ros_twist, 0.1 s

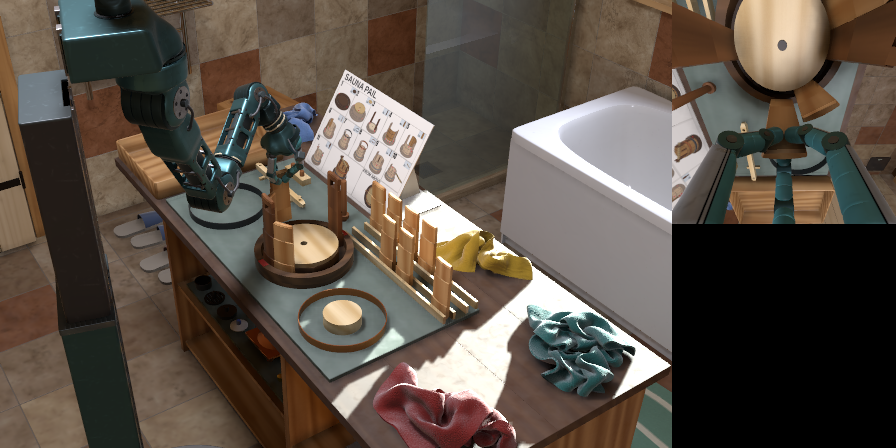R 380 330 1039, -4 9 -100, -97 24 6, 9, tips 0 -10 150, 9 5 150, -16 9 153. Base. Camera -20 -1516 2184, 23 79 -56, 96 -29 -1

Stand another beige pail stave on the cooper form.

twist: {linear: {x: 0.012, y: -0.039, z: -0.042}, angular: {x: 0.00, y: 0.00, z: 0.00}}
gripper: {position: 0.000}
thumb: {thumb_x: 0.000, thumb_y: 0.000, thumb_z: 0.000}
index: {index_x: 0.000, index_y: 0.000, index_z: 0.000}
middle: {middle_x: 0.000, middle_y: 0.000, middle_z: 0.000}
cmd_vel: {linear: {x: 0.000, y: 0.000}, angular: {z: 0.00}}
